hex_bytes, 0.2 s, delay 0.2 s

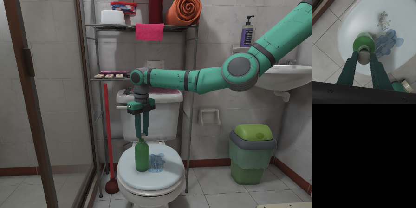R -63 380 772, 1 100 0, 72 -1 69, 30. Camera 572, 0 29 96, 100 0 0

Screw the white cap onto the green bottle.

7FF803850800800800FFF
